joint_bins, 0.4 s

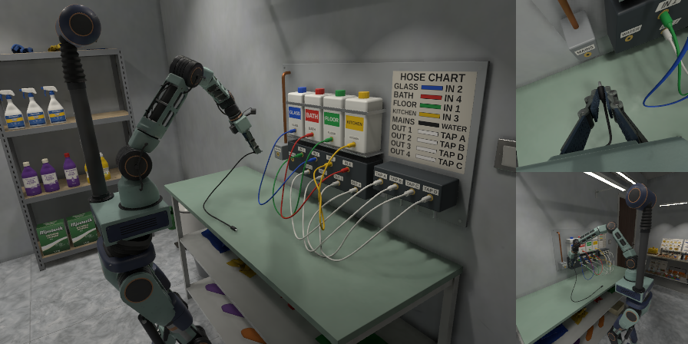R joints 4 35 41 93 125 -46 -113, 634 205 265, 47 -4 -88, -10 -99 -1, 15. Torso joints 399. Base. Camera -203 -1215 700, 48 82 -32, 85 -53 -6

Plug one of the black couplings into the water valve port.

126 160 128 88 122 126 98 15 128 128 128 128
